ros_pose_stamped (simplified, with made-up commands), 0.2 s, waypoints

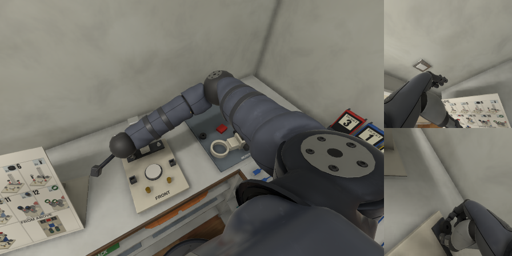R 544 -93 48, 2 -21 -98, 99 12 0, 14, tips 15 27 124, 15 68 126, 7 45 70, -10 41 63, -22 40 56. L 550 200 443, 0 0 -100, -100 0 0, 96, tips 15 12 123, 21 -106 124, 4 -106 125, -13 -107 122, -28 -104 102. Base. Head -40 50. Camera 109 -50 644, 49 -41 -77, -64 -76 0
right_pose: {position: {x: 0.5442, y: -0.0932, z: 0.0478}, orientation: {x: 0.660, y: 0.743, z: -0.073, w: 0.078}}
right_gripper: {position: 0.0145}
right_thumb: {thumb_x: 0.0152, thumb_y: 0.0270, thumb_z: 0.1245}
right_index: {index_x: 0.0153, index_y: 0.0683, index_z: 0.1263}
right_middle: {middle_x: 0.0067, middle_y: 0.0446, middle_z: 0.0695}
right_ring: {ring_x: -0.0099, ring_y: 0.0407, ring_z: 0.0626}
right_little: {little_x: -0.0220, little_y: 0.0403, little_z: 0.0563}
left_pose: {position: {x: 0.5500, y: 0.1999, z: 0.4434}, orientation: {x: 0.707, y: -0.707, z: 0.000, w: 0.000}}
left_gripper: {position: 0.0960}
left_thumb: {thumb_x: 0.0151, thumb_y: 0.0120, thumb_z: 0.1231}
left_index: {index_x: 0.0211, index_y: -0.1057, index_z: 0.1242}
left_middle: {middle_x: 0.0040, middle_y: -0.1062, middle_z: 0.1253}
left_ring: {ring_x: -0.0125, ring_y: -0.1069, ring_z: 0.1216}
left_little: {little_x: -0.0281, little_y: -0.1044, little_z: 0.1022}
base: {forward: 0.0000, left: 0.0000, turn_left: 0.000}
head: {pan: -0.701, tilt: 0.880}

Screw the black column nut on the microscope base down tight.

right_pose: {position: {x: 0.5445, y: -0.0925, z: 0.0483}, orientation: {x: 0.661, y: 0.743, z: -0.072, w: 0.079}}
right_gripper: {position: 0.0196}
right_thumb: {thumb_x: 0.0066, thumb_y: 0.0246, thumb_z: 0.1243}
right_index: {index_x: 0.0237, index_y: 0.0704, index_z: 0.1259}
right_middle: {middle_x: 0.0067, middle_y: 0.0446, middle_z: 0.0687}
right_ring: {ring_x: -0.0099, ring_y: 0.0408, ring_z: 0.0627}
right_little: {little_x: -0.0218, little_y: 0.0402, little_z: 0.0564}
left_pose: {position: {x: 0.5502, y: 0.2001, z: 0.4426}, orientation: {x: 0.707, y: -0.707, z: 0.000, w: 0.000}}
head: {pan: -0.700, tilt: 0.877}
